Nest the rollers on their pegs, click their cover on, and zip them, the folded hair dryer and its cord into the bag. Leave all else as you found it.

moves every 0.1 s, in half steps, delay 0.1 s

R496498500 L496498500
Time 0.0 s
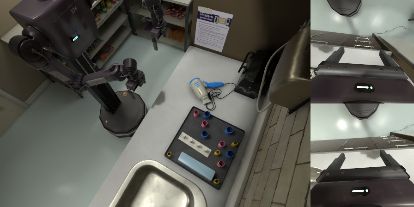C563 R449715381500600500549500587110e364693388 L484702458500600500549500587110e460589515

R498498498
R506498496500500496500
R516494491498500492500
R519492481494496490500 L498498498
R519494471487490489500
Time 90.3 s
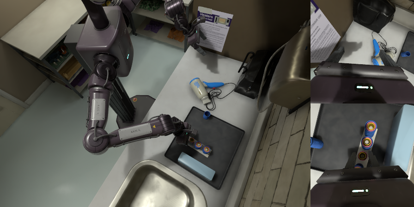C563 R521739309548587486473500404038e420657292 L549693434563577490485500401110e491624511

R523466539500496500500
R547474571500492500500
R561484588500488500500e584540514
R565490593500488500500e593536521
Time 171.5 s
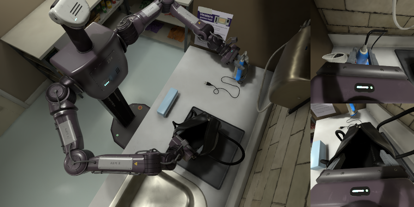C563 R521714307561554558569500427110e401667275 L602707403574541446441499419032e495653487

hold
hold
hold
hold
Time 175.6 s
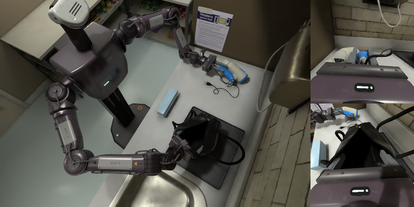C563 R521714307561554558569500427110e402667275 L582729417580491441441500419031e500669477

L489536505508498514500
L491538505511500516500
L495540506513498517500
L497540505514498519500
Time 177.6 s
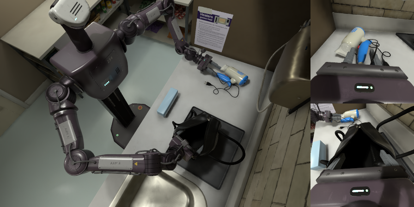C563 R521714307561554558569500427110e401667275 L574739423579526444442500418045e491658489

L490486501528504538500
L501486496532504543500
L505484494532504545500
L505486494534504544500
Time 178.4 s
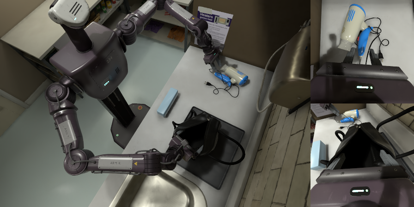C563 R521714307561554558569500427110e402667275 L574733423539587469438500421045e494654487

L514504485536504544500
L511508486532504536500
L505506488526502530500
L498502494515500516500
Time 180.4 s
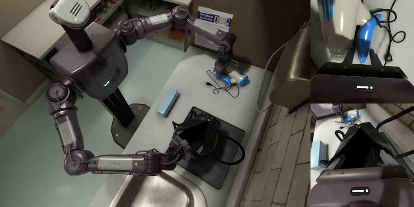C563 R521714307561554558569500427110e401667275 L579750420506600493429500429037e512659459

L496498501
hold
L496494501
L498470499502498501500
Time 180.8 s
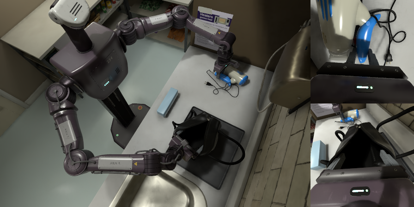C563 R521714306561554558569500427110e401667275 L579750420506600493429500429034e512659459

L497444497502496501500
L496430495500494500500
L495426497500494500500e503464495
L497426497502496499500e505458490
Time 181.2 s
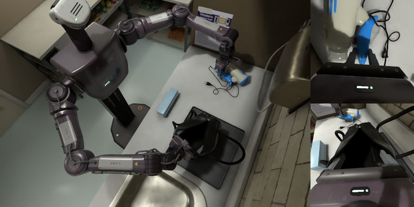C563 R521714306561554558569500427110e401667275 L579741419505600495431499427034e512656460

Re509502503 L498426494500496500500e504458486
L496430493500494500500e502458487
L494430493502494499500e502458485
L491430490502496499500e501458483
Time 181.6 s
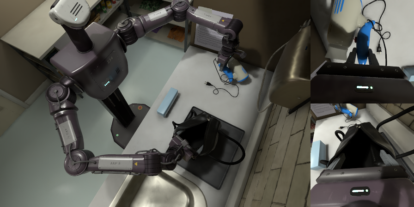C563 R521714307561554558569500427110e401667275 L578726418504600495434499425034e513647459

L487434483500492500500e501458481
L485442477496478499500e498460486
L484450475494462500500e494466493
L481456472492452500500e495474497
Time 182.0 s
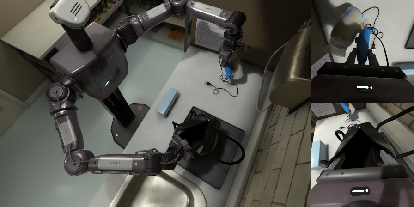C563 R521714307561554558569500427110e401667275 L577713415503600495442498419034e512638458

L479460471490450501500e494476500
L476464468489452499500e493480504
L475464466489450499500e495486504
L477464463489450499500e496486501
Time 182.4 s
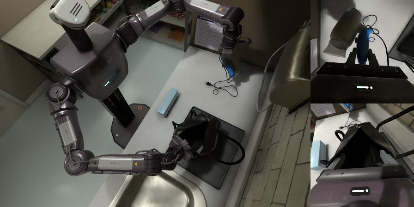C563 R521714307561554558569500427110e401667275 L572704408505599490480491402033e509632460

L474466462490450501500e496486499
L474466462490450501500
L477464463489450499500e497486497
L477464465489450499500e496482495
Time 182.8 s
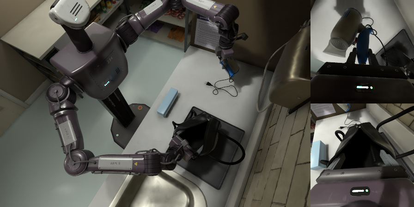C563 R521714306561554558569500427110e401667275 L568698401508599485513484402033e508630461

L477464463490450501500e499486490
L476464461488450502500e499486490
L477462459486452502500e497480490
L477458459484452503500e497482490
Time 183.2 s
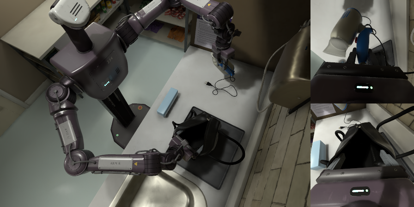C563 R521714307561554558569500427110e401667275 L564691392514597482549477416033e507627462

L477458459483452505500e500490492
L477458459481454506500e502494491
L480460460482454503500e499486490
L480460460482452503500e496478487
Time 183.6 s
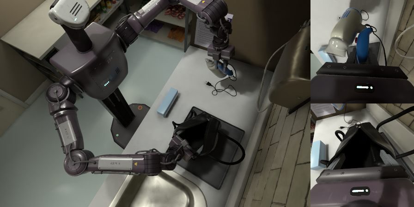C563 R521714306561554558569500427110e401667275 L560682383518595474577470443033e506625462

L481458458481452506500e497478482
L481460458483454505500
L483462457482454503500
L484466455482452503500
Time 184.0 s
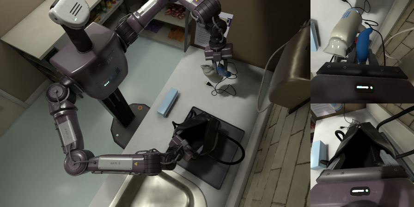C563 R521714307561554558569500427110e401667275 L557674374524592469592468478033e505621460

L484468455481454506500e497472470
L481468451480460510500e497470468
L480468447477464513500e503484468
L482470445475466516500e507494467
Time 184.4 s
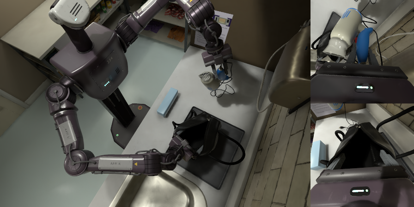C563 R521714306561554558569500427110e401667275 L553667362531588465595474519033e505616454

L485474442475468516500e509496466
L486476439474468516500e509498466
L484476438474470516500
L486478438473468514500
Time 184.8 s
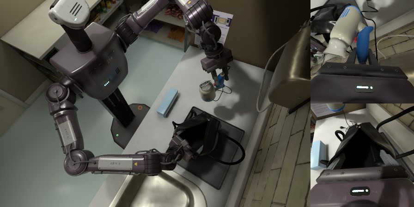C563 R521714306561554558569500427110e401667275 L551662350530585457590490543033e506616450

L488478439474468516500
L487480443477470515500
L488482452479476513500
L491488471487486506500
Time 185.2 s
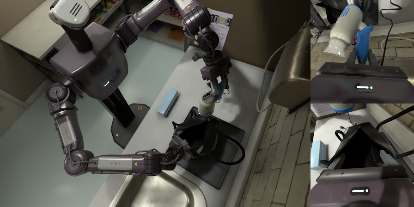C563 R521714306561554558569500427110e401667275 L549658337532580449577509563033e507616443

hold
L495496504498500501500
L495494504498500501500
L496496501
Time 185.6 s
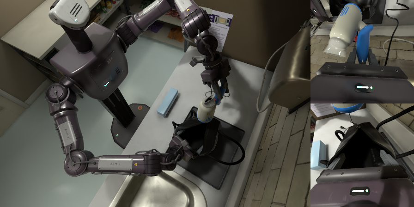C563 R521714306561554558569500427110e401667275 L548657333533578447572516567032e508617442

hold
hold
hold
hold
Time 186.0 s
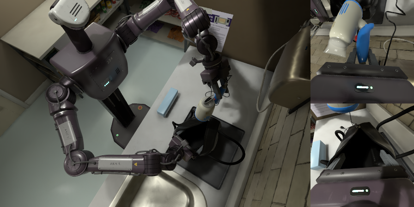C563 R521714306561554558569500427110e401667275 L548657333533578447572515567032e508617441

hold
hold
hold
hold
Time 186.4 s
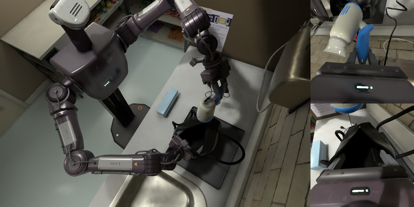C563 R521714306561554558569500427110e401667275 L548657333533578447572516567032e508617441

hold
hold
hold
L497496503498500501500
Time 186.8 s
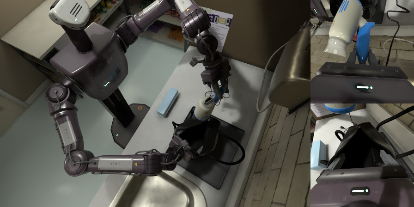C563 R521714306561554558569500427110e401667275 L548657333533578447572515567031e508617442

hold
hold
hold
hold
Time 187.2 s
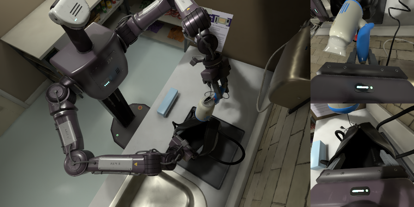C563 R521714306561554558569500427110e401667275 L548657333533578446572516567031e508617442

hold
hold
hold
hold
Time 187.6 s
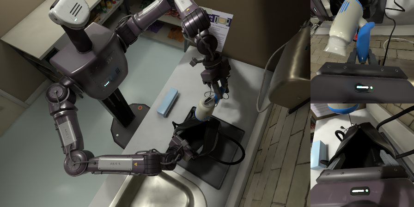C563 R521714306561554558569500427110e401667275 L548657333533578446572516567031e508617442

hold
hold
hold
hold
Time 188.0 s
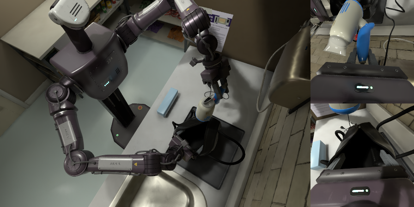C563 R521714306561554558569500427110e401667275 L548657333533577446572516567031e508617442

L496496499501500502500
L494496502
hold
hold
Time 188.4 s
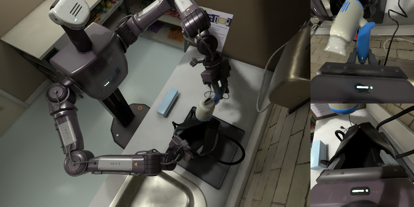C563 R521714306561554558569500427110e401667275 L548657333533578447572515567031e508617441

hold
hold
L494494502498500501500
hold
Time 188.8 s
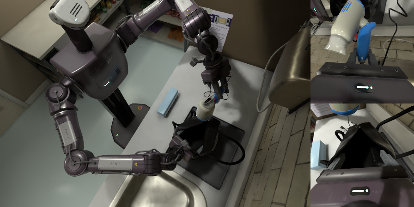C563 R521714306561554558569500427110e401667275 L548657333533578447572516567031e508617441

hold
L499498502
hold
hold
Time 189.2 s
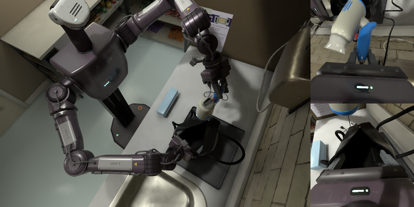C563 R521714306561554558569500427110e401667275 L548657333533578446572516568030e508617442

hold
hold
hold
hold
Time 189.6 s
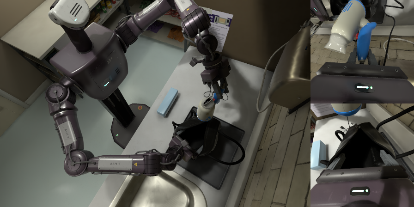C563 R520714306561554558569500427110e401667275 L548657333533577446572516567030e508617442

hold
hold
hold
hold
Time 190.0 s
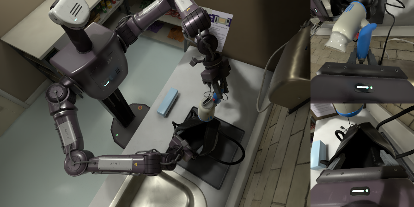C563 R521714306561554558569500427110e401667275 L548657333533578446572516568028e508617442

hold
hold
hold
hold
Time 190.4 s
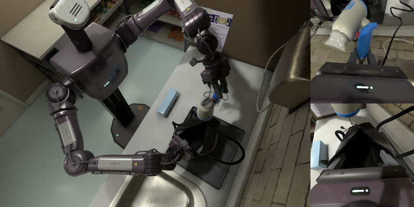C563 R520714306561554558569500427110e401667275 L548657333533578446572516567028e508617442

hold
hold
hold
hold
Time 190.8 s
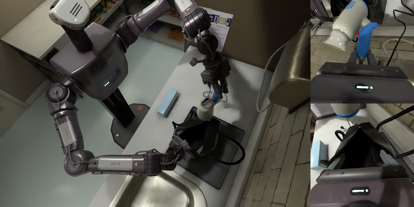C563 R521714306561554558569500427110e401667275 L548657333533578446572516567027e508617442

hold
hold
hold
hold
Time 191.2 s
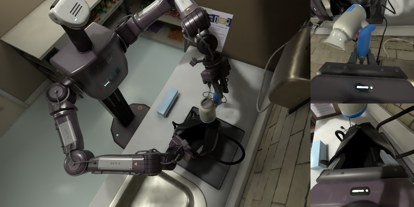C563 R521714306561554558569500427110e401667275 L548657333533577446572516568026e508617442

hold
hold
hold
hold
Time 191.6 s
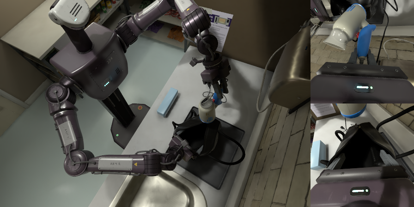C563 R521714306561554558569500427110e401667275 L548657333533578446572516567026e508617442

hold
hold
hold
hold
